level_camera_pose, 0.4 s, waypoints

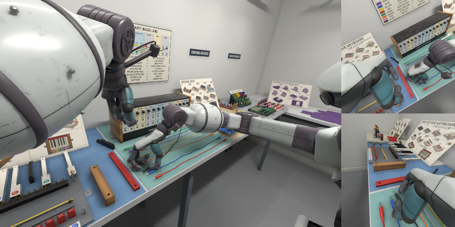R -70 446 494, 5 94 -33, -100 4 -3, 13, tips 24 34 133, 26 82 135, 9 54 93. L -116 209 415, 26 96 -6, 58 -21 -79, 8, tips 24 -38 133, 26 -79 135, 8 -54 93. Base. Camera 450, 3 36 93, 100 -7 0
R482612373505594467400504497013t500500500i500500500m500500500 L471552354526596494558479421008t500500500i500500500m500500500 B500500500

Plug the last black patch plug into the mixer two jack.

R483612373505594466400504497013
